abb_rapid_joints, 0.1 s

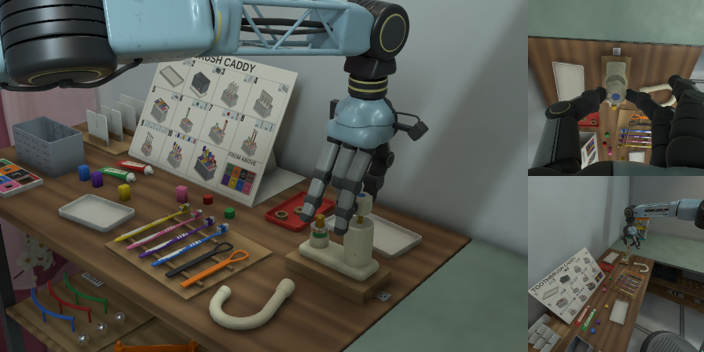R joints 45 72 70 66 115 -80 -10, 879 -227 175, 0 0 -100, -91 -42 0, 28, tips 0 -27 175, 30 95 176, 0 24 177, -30 103 173. Torso joints 550. Camera 347 -1059 683, 36 83 -44, 92 -40 0
MoveAbsJ [44.8,71.6,69.6,65.7,115.2,-80.1,-9.6], vmax, fine, tool0;
g_MoveTo 27.6;
Set_thumb [0.0,-27.2,174.7];
Set_index [30.3,95.0,175.7];
Set_middle [0.0,23.7,177.3];
Set_ring [-30.3,102.9,173.5];
Set_torso [550.2];

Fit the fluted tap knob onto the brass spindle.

MoveAbsJ [44.9,72.1,69.3,66.0,115.0,-79.5,-9.3], vmax, fine, tool0;
g_MoveTo 12.7;
Set_thumb [0.0,4.1,160.9];
Set_index [30.3,95.1,175.6];
Set_middle [0.0,-22.6,152.3];
Set_ring [-30.3,107.8,170.1];
